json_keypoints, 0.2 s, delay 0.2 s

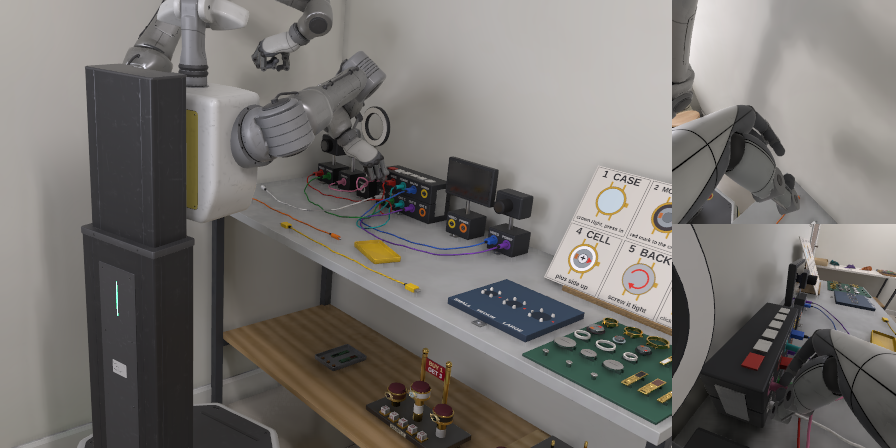R 735 -102 85, 44 -14 -89, -32 -95 0, 0, tips 18 41 123, 19 59 123, 7 49 67, -11 47 60. L 547 181 396, 40 42 -81, 72 -70 0, 16, tips 16 -28 122, 17 -73 124, 7 -47 80, -11 -43 71. Base. Camera -1115 -1174 655, 79 52 -32, 57 -82 6
{"right": {"points": [682.7, -84.6, 191.5, 738.5, -92.4, 85.1, 732.1, -111.4, 85.0], "thumb": [18.0, 40.7, 122.6], "index": [19.2, 59.4, 123.4], "middle": [7.2, 49.3, 67.3], "ring": [-11.4, 47.3, 60.0]}, "left": {"points": [498.6, 130.9, 493.4, 560.0, 168.9, 395.9, 534.1, 194.0, 396.0], "thumb": [15.9, -27.8, 122.4], "index": [17.4, -73.0, 124.1], "middle": [6.9, -47.1, 80.3], "ring": [-11.1, -43.3, 71.3]}, "base": [0.0, 0.0, 0.000]}

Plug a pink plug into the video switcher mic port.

{"right": {"points": [682.0, -84.0, 193.1, 737.9, -91.9, 86.7, 731.5, -110.9, 86.7], "thumb": [18.0, 39.7, 122.6], "index": [19.2, 60.4, 123.4], "middle": [7.2, 49.3, 67.4], "ring": [-11.4, 47.3, 60.1]}, "left": {"points": [498.3, 130.6, 493.7, 554.6, 173.5, 396.2, 538.7, 188.9, 396.3], "thumb": [16.8, -40.2, 119.2], "index": [19.4, -60.7, 119.8], "middle": [6.9, -47.0, 78.7], "ring": [-11.1, -43.3, 69.9]}, "base": [-0.3, 0.0, 0.000]}
